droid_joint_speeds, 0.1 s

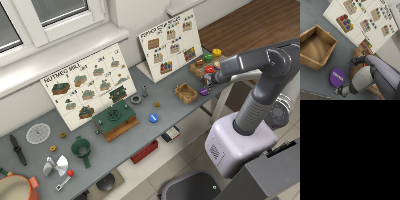R joints 107 69 50 122 42 52 -101, 472 -214 55, 0 0 -100, 100 -9 0, 68, tips 12 -1 104, 20 79 105, 5 79 105, -8 33 56. Torso joints 694. Base. Camera -162 418 1019, 55 -25 -79, -41 -91 0

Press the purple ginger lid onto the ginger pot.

[-0.45, -0.05, 0.21, -0.13, -0.27, -0.07, 0.13, 0.16, 0.000, 0.000, 0.000, 0.000, 0.000, 0.000, 0.000, 0.000, 0.000, 0.000, 0.000, 0.000, 0.003, 0.000, 0.000, 0.00]
